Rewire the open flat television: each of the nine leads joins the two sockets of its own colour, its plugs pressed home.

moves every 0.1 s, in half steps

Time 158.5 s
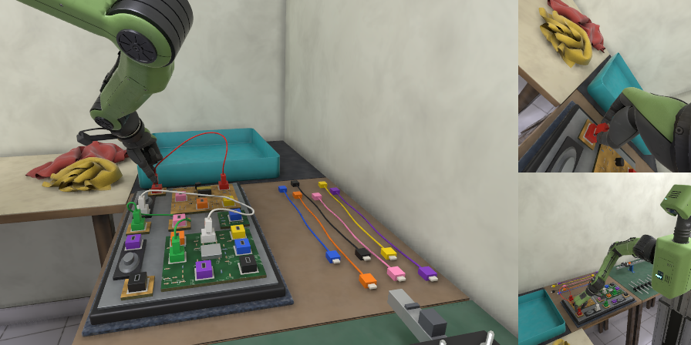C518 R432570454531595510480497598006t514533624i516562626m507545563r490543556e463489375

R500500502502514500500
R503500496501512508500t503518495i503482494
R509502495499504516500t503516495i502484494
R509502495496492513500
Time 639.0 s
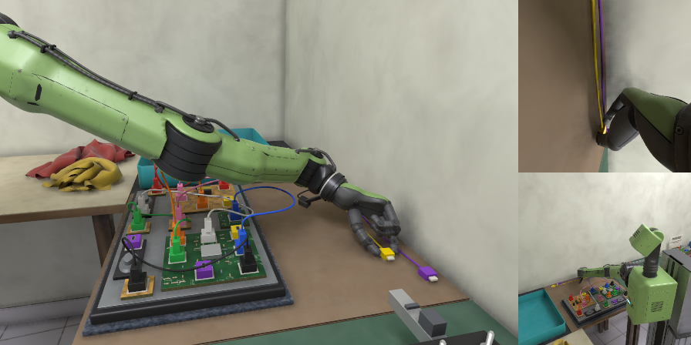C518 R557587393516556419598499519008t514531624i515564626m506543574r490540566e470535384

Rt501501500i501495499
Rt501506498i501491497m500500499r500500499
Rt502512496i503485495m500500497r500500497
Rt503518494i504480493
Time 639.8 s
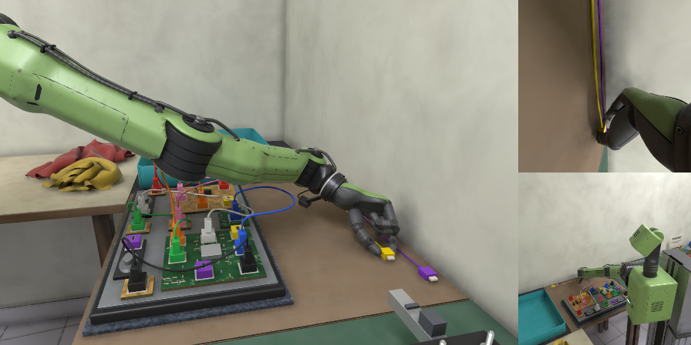C518 R557587393516556419598499519005t515533624i516562625m507543570r490540561e470535384

R496502501
R485488505496502497500m500500497r500501497
R470472511491504494500
R446470529491506494500t502511497i502487496m500500497r500501498
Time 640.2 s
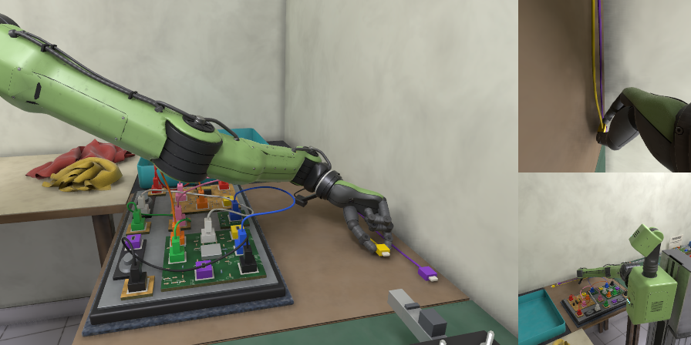C518 R554585394517553417598497518005t515533624i516562625m507544566r490541558e470534382

R423478547t501509497i501489497m500500497r500501498
R416490560500500500500t502511496i502487496
R419494567505496505500t502514496i502485495m500501498r500501499
R424498572509496508500t502516495i502484495
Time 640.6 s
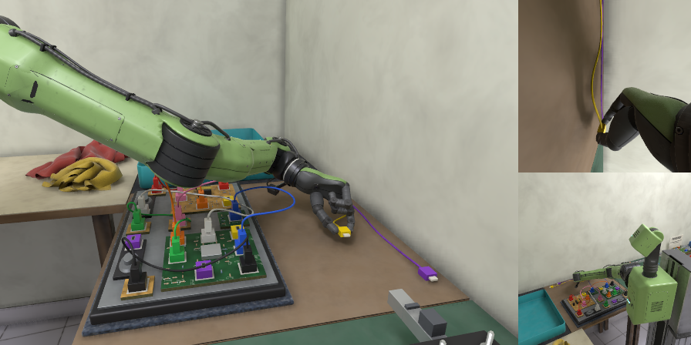C518 R537582406517553417598497518006t515532624i516562625m507544563r490542556e469536380

R432496573512496510500t502518494i502482493m500501499
R448498566512496510500i503482494
R463496550511496508500
R479498529t502515495i503485495
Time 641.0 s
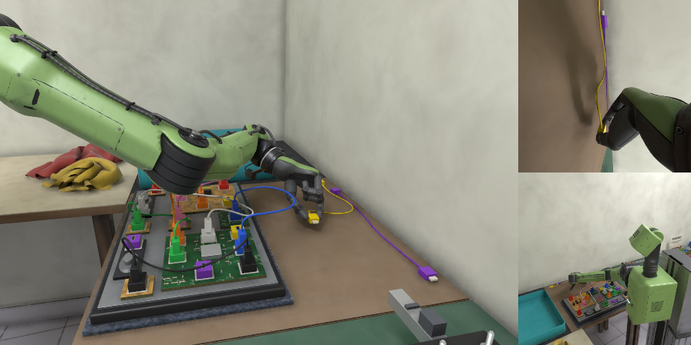C518 R526581420516561422598502522006t515532624i516561625m507545562r490543556e467540384

Rt501509497i501491497
Rt501507498i501492498
hold
Ri501492498
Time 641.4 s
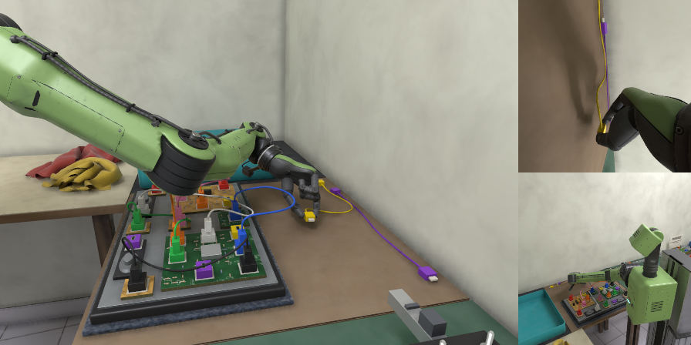C518 R525581421516562423598502522007t515531624i516562626m507545562r490543556e467540384

R500496500500500500500
R500486500e500486500
R500474500e500472500
R500464500e500462500
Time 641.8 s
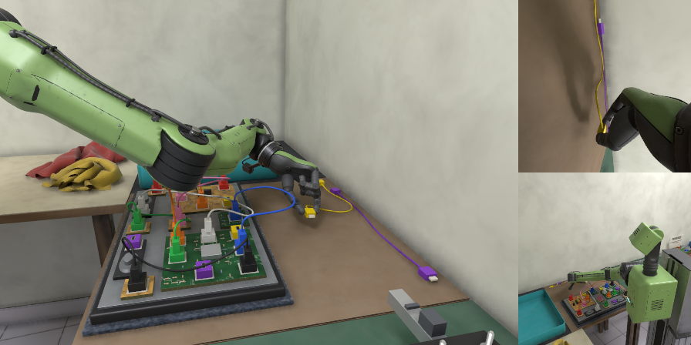C518 R525578421516562423598502522007t515531624i515562626m507545562r490543556e467537385

R498456500e500458500
R500448500e502454500
R500446500e502452500
R500450498e502454500
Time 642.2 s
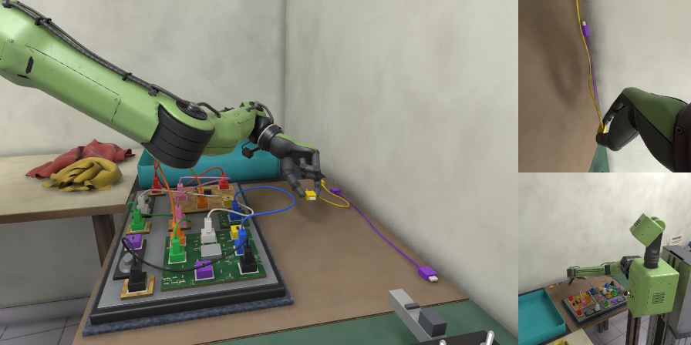C518 R525568421516561423598502522007t515531624i515562626m507545562r490543556e467528385

R498452498e500454500
R498454498e500456500
R500452500e500454500
R500452500e500456500
